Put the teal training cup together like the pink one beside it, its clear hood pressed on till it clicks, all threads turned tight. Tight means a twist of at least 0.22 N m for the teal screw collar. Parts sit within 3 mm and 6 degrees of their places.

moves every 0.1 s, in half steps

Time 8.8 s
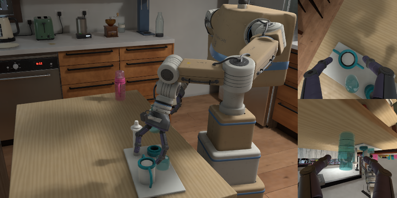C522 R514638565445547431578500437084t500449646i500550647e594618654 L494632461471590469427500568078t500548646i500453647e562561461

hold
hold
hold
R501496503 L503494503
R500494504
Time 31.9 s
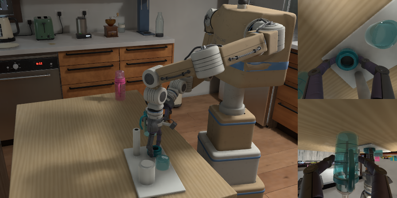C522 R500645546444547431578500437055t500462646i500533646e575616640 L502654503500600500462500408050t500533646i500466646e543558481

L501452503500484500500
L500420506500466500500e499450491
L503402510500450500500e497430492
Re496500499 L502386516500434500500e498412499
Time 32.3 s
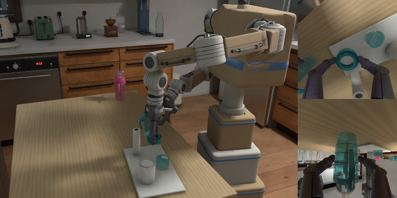C522 R500645546444547431578500437055t500462646i500533646e575616640 L502638504500600500488500401050t500533646i500466646e543549479

L502388522501426498500e498412510
Re496496499 L499390536501416498500e494410526
L500402549501410498500e493414538
L496420563500406500500e488428551
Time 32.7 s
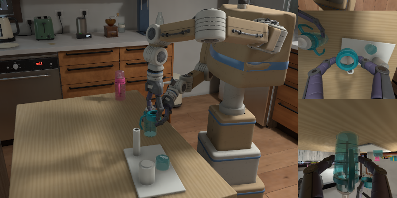C522 R500645546444547431578500437055t500462646i500533646e575616640 L501617511500600500546500411050t500533646i500466646e543530482

L498444575499406497500e484452561
L495464593501412498500e476474570
L494486601500424500500e474492576
L493498609500430500500e473504584
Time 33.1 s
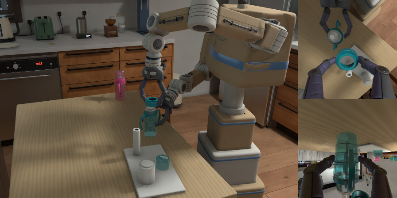C522 R500645546444547431578500437055t500462646i500533646e574615640 L500612530500600500588500452050t500533646i500466646e539523495

L494508607500432500500e475516585
L496520580502432501500
L498532553501436503500
L501540524500458500500
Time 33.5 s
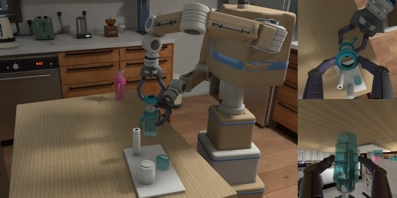C522 R500645546444547431578500437055t500462646i500533646e574616640 L499617545500600500600500495050t500533646i500466646e535528509

L501538507500484500500
L502526501
hold
hold
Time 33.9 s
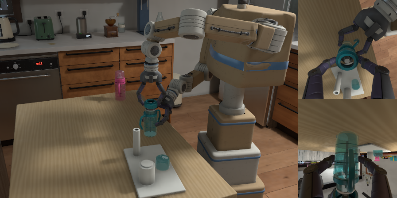C522 R500645546444547431578500437055t500462646i500533646e575616640 L499621545501600500600499498050t500533646i500466646e534533510

hold
L501502498
L501508498
L500514500
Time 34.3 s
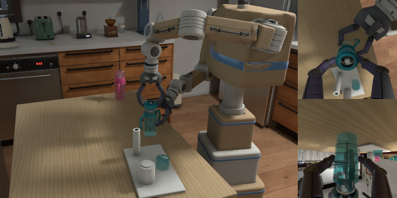C522 R500645546444547431578500437055t500462646i500533646e575616640 L499623545500600500600500498050t500533646i500466646e534533510

L502516501
L502518501
L504518501
L504516501
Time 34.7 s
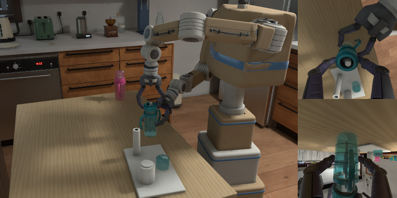C522 R500645546444547431578500437055t500462646i500533646e574616640 L498625545501600500600499498050t500532646i500466646e534535510

hold
L503510499
hold
L504508500
L504502500
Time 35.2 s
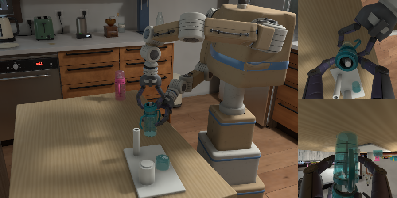C522 R500645546444547431578500437055t500462646i500533646e574616640 L498626545501600500600499498050t500532645i500466646e534536510

L503496499
L503492499
L504486501
L504482501
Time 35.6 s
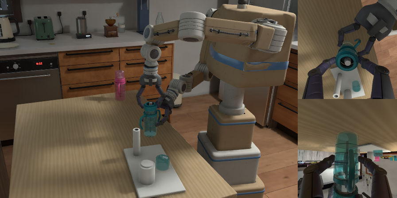C522 R500645546444547431578500437055t500462646i500533646e574616640 L498624545501600500600499498050t500533646i500466646e534535510

L504482501
hold
L504500500
L504510500
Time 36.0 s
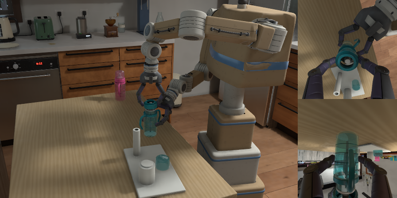C522 R500645546444547431578500437055t500462646i500533646e575616640 L499622545500600500600500498050t500533646i500466646e534534510

L503516499
L502518501
L502516501
L504510501
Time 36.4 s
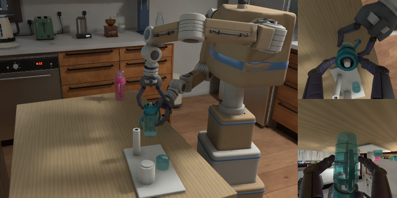C522 R500645546444547431578500437055t500462646i500533646e575616640 L499626545500600500600500498050t500533646i500466646e534536510

hold
hold
hold
L502498501500546500500e501488509
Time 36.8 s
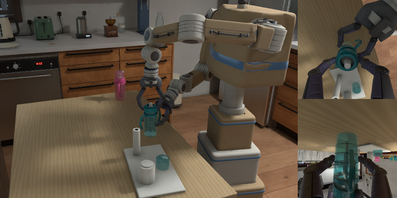C522 R500645546444547431578500437055t500462646i500533646e575616640 L499627545500600500600500498050t500533646i500466646e534537510

L502498501500592500500
L502498501500616500500
L503498499500616500500
L504498500500616500500e503478514
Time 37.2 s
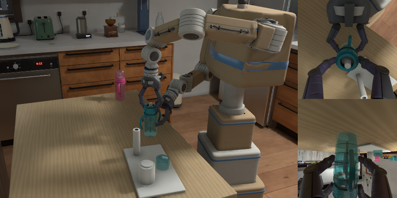C522 R500645546444547431578500437055t500462646i500533646e575616640 L499627545500600500574500433050t500533646i500466646e534533511

L504498501500618500500
L502498501500618500500
L503498499500620500500e501494509
L503498499500616500500e500500506
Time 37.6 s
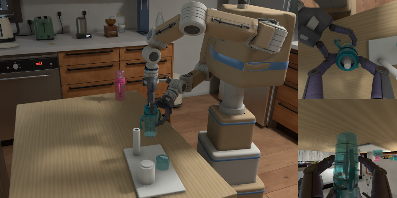C522 R500645546444547431578500437055t500462646i500533646e575616640 L499627545500600501501501400050t500534646i500467646e535529513

L503498499498618499500e499506504
L502498501497618501500e498506506
L502498501497616501500e499506504
L502498501497618501500
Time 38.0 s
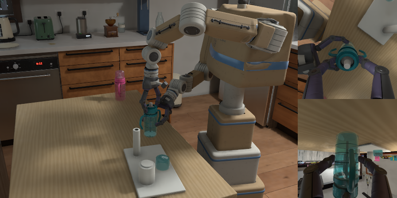C522 R500645546444547431578500437055t500462646i500533646e575615640 L499627545500600500427500432050t500534646i500467646e535529513

L502498501497618501500e500500506
L502498501498616499500e499504502
L502498501500616500500e498508499
L502498501499618502500
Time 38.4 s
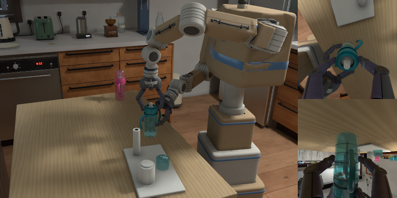C522 R500645546444547431578500437055t500462646i500533646e575616640 L499628545501600500400501508050t500534646i500467646e535529514

L504498501499618502500e501496503
L504498501499620502500e500502500
L502498501500618500500
L502498501500616500500e500500500
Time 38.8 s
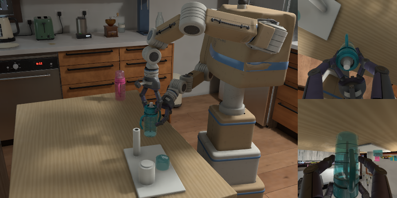C522 R500645546444547431578500437055t500462646i500534646e575616640 L499628545500600499439501579050t500534646i500467646e535528514

L504498501502618501500e499506493
L504498501502618501500e499506493
L502498501500616500500e499502502
L502498501500618500500e499502502
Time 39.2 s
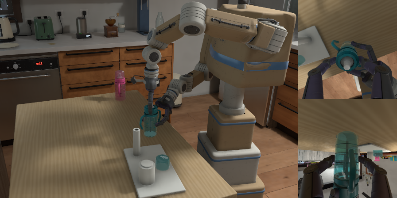C522 R500645546444547432578500437055t500462646i500534646e575616640 L499628545500600499516501599050t500534646i500467646e535529514

L504498501503612499500t500487497i500518497
L504498501503574499500t500496499i500506499
Lt500501500i500499500
Lt500503500i500497500
